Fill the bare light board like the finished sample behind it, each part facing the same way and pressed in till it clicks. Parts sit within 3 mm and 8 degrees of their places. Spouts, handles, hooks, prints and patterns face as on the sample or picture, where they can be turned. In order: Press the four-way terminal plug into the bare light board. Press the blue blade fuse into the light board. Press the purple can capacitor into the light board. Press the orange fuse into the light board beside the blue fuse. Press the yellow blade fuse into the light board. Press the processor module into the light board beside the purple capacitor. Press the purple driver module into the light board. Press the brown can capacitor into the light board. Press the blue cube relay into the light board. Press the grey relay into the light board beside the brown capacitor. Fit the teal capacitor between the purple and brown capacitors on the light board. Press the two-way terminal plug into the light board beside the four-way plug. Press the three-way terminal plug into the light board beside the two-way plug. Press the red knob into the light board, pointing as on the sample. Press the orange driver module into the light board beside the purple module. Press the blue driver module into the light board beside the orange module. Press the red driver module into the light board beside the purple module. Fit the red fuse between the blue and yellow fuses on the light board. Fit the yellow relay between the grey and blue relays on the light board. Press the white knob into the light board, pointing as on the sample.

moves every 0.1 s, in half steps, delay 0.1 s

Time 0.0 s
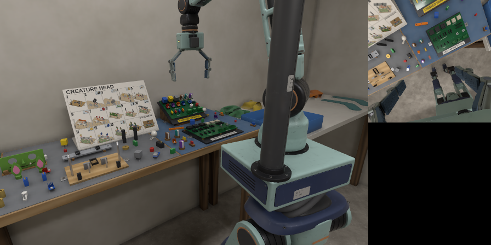C518 R505534489500600500592500538138e557446420

hold
B505500505
B517501518
B533502534
B546503546
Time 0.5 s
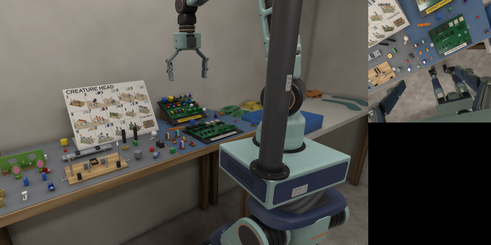C518 R500533490500600500591500542138e555446422

B552504552
B551504551
B542504543
B530502531
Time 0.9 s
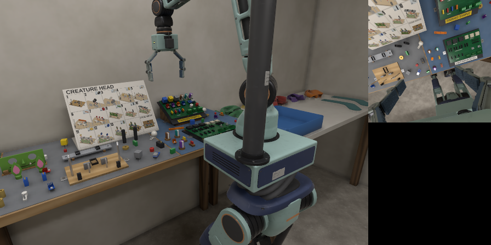C518 R476534498500600500584500555138e542446438

B513501514
hold
hold
hold
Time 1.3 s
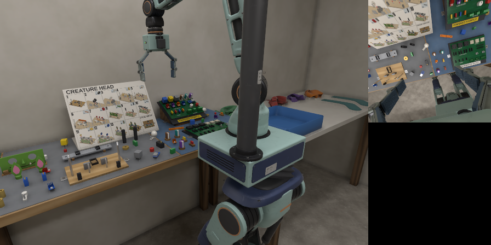C518 R470534499500600500581500558138e536446443

hold
hold
hold
R497510500500500500460
R492522500500500500460
